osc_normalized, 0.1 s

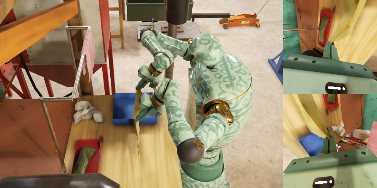R 409 1 323, 57 0 -82, 82 0 57, 2. L 406 206 322, 57 0 -82, -82 0 -57, 2. Base. Camera 403 1072 1235, 0 -75 -66, -100 1 0

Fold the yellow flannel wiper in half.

[0.000, 0.000, 0.000, 0.000, 0.000, 0.000, 1.00, 0.000, 0.000, 0.000, 0.000, 0.000, 0.000, 1.00, 0.000, 0.000, 0.000]
